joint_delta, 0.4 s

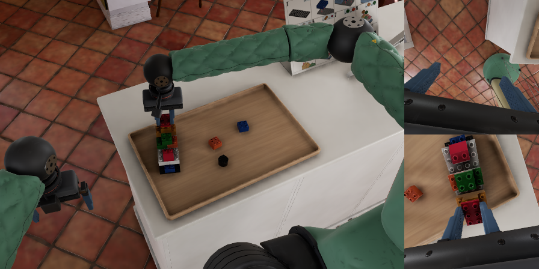R joints 86 2 -97 86 86 -82 -88, 701 271 114, 0 1 -100, 13 99 0, 31. L joints -53 70 62 137 86 -103 30, 405 559 230, 0 0 -100, 0 -100 0, 110. Torso joints 810. Base. Camera -48 359 1033, 58 -16 -80, -26 -97 1

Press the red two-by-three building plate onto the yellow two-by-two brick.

R492498496495493505493490 B500500500
